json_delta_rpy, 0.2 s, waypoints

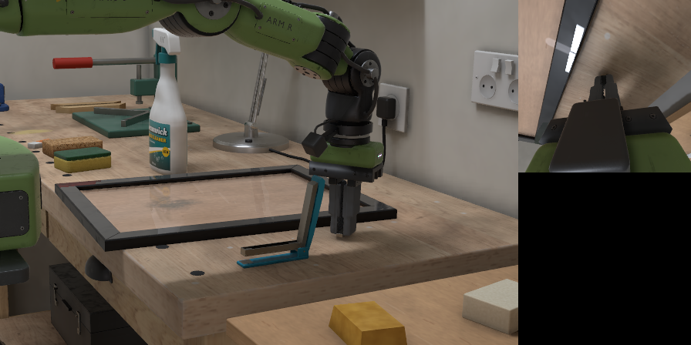R 585 31 20, 0 1 -100, 60 -80 -1, 8. Camera -89 -973 369, 46 86 -22, 88 -47 2

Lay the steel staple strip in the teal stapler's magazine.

{"arm": {"position": {"x": -16.3, "y": 1.2, "z": 29.5}, "rotation": {"roll": -0.2, "pitch": -0.4, "yaw": -3.5}, "grip": 0.06}}
